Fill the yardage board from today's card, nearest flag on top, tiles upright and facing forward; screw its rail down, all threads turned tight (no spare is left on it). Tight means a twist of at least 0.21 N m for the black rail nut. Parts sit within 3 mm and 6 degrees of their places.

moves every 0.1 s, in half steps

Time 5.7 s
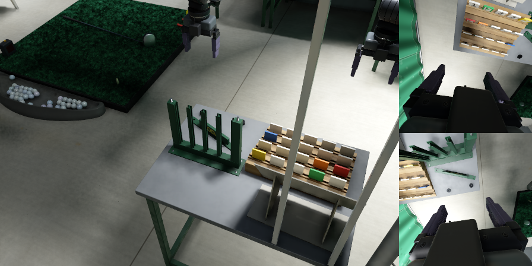C546 R489669508500600500410500543094e552622573 L616669464500600500410500543094e675627531

hold
L499500498
L492498496497502499500
L483494489491508501500
L474488483487514502500
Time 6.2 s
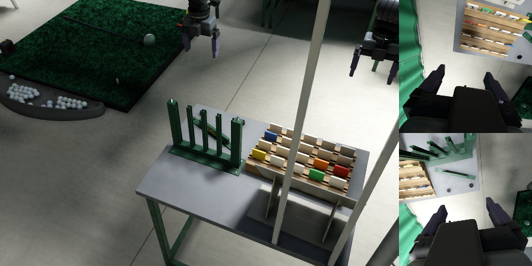C546 R489669508500600500410500543094e552622573 L614668463500600497411501545094e675627530

L465486480481518501500
L452484479475522502500
L444482477472526504500
L437480482472532504500
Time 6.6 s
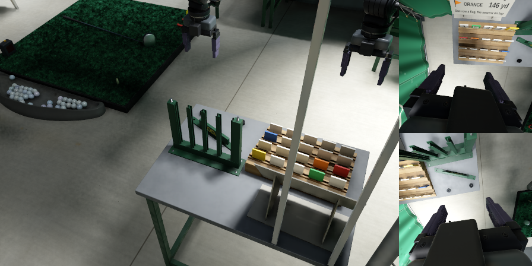C546 R489669508500600500410500543094e552622573 L605665458496598480419509558094e678626523

L432482488469536504500
L430488496469540504500
L435498507469546504500
L440508518471548503500e529478442
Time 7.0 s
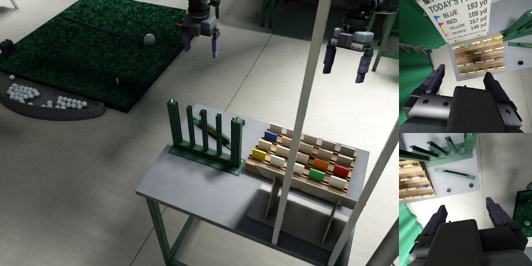C546 R489669508500600500410500543094e552622573 L590662457485590460440523576094e682623512

L452522529474550501500e529474440
L467538537479552497500e532470443
L488556547487554494500e534468446
L512570550492552491500e538464446
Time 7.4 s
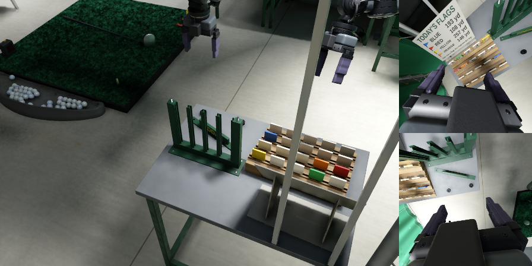C546 R489669508500600500410500543094e552622573 L582670465470584455473538588094e688616499

L538582549497550488500e539462447
L564592549502546484500e542460451
L590596545507542481500e543458457
L613596540512538478500e543456459
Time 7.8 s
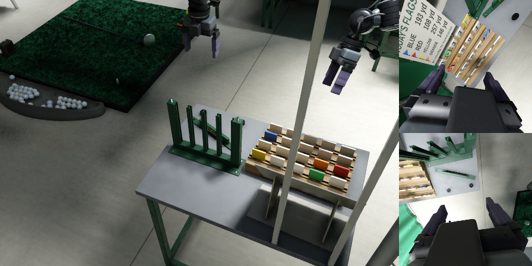C546 R489669508500600500410500543094e552623573 L595689476466588466509539591094e697607488

L630590533515532476500e540454463
L644580529517526474500e539456469
L651568524517520474500e538458474
L649556521517514474500e536462478
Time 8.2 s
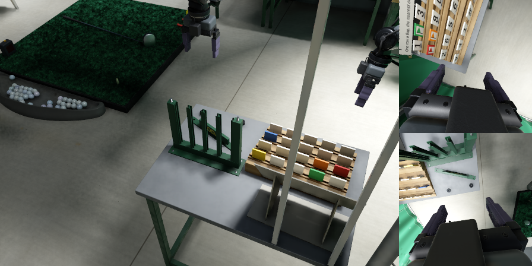C546 R489669508500600500410500543094e552622573 L626707482477596482534525591094e706597481

L642544518518510476500e531466482
L631532516516506477500e527468487
L615522514516504480500e522472490
L595516513513502484500e519478492
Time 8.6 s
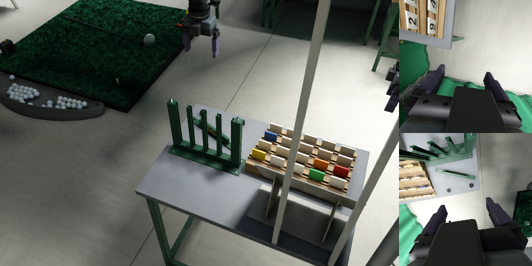C546 R489669508500600500410500543094e552622573 L655714486493600495542508591094e712590478

L574510510508502487500e513484494
L549504508506500491500e509488496
L524502503504500495500
L507502500
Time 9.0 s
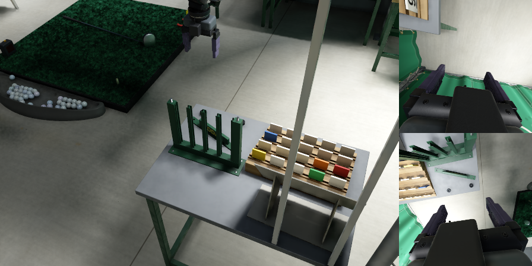C546 R489669508500600500410500543094e552622573 L667716487500600500542500591094e715588477

hold
hold
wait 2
B501499500
B502498500
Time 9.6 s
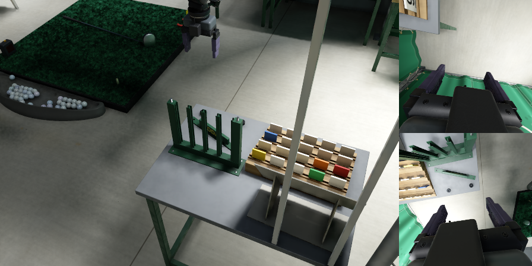C546 R489669508500600500410500543094e552622573 L667716487500600500543500590094e715588477

B504496500
B505495500
B505495500
B505495500
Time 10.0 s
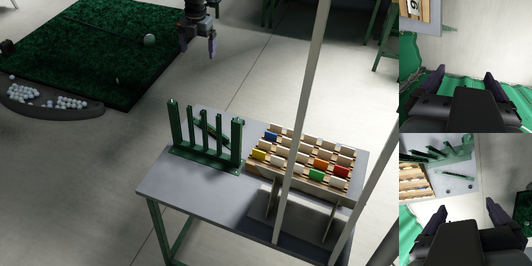C546 R486669507500600500410500543094e549622572 L664716486500600500543500590094e712588476

B506494500
B507493500
B507493500
B507493500
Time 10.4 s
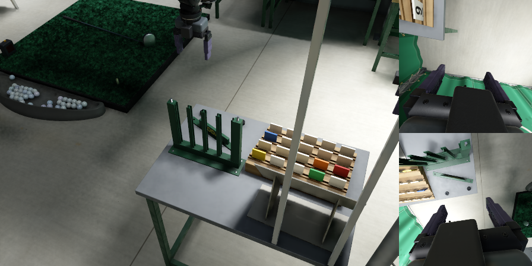C546 R482669506500600500410500543094e545622571 L660716485500600500543500590094e708588474

B507493500
B507493500
B507493500
B506494500
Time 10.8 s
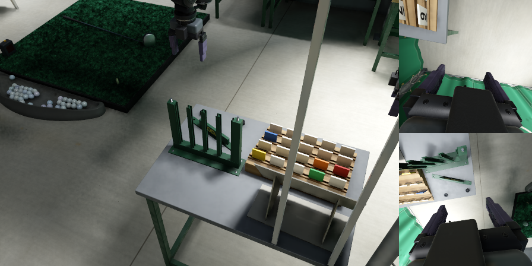C546 R478669504500600500410500543094e541622569 L656716483500600500543500590094e704588473

B505494500
B505495500
B504496500
B503497500
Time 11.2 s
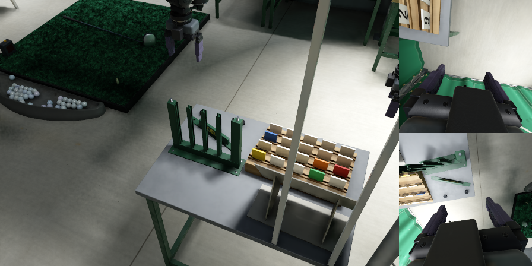C546 R475669503500600500410500543094e538622568 L653716482500600500543500590094e701588472

hold
hold
hold
hold
hold
